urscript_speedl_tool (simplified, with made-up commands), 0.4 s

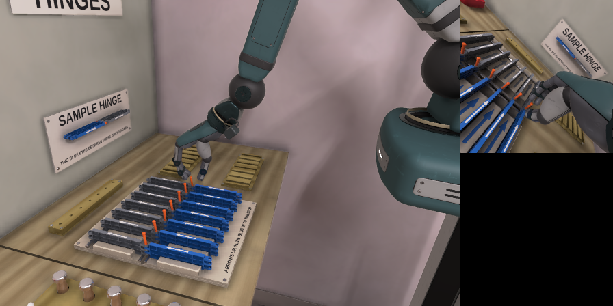R -73 346 639, 0 100 0, -97 0 25, 20, tips 15 28 125, 24 63 125, 7 63 125. Base. Camera 414, 2 41 91, 100 -4 0

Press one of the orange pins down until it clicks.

speedl(in_tool([-0.003, -0.003, -0.030, -0.47, 0.00, 0.01]), a=5)
rq_move(207)
set_thumb([0.000, 0.000, 0.000])
set_index([0.000, 0.000, 0.000])
set_middle([0.000, 0.000, 0.000])
set_base([0.000, 0.000, 0.000])
